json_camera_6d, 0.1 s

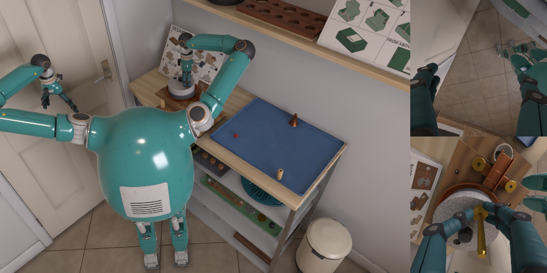R -85 -274 1620, 0 69 72, -12 72 -68, 14, tips 0 -16 144, 12 14 146, -12 17 146. L -653 -133 1446, 1 69 73, 97 17 -17, 126, tips 0 75 145, 12 -74 147, -12 -74 147. Base. Camera 1198, 0 -69 -73
{"right": {"position": [-0.085, -0.274, 1.620], "rotation": [0.993, 0.084, -0.087, -0.121, 0.719, -0.685], "gripper": 0.014, "thumb": [0.000, -0.016, 0.144], "index": [0.012, 0.014, 0.146], "middle": [-0.012, 0.017, 0.146]}, "left": {"position": [-0.653, -0.133, 1.446], "rotation": [0.247, -0.706, 0.664, 0.969, 0.174, -0.174], "gripper": 0.126, "thumb": [0.000, 0.075, 0.145], "index": [0.012, -0.074, 0.147], "middle": [-0.012, -0.074, 0.147]}, "base": [0.000, 0.000, 0.000]}

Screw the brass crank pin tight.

{"right": {"position": [-0.085, -0.275, 1.620], "rotation": [0.814, 0.421, -0.401, -0.581, 0.594, -0.556], "gripper": 0.001, "thumb": [0.000, 0.008, 0.131], "index": [0.012, -0.006, 0.137], "middle": [-0.012, -0.005, 0.136]}, "left": {"position": [-0.653, -0.133, 1.446], "rotation": [0.246, -0.706, 0.664, 0.969, 0.174, -0.174], "gripper": 0.126, "thumb": [0.000, 0.075, 0.145], "index": [0.012, -0.074, 0.147], "middle": [-0.012, -0.074, 0.147]}, "base": [0.000, 0.000, 0.000]}
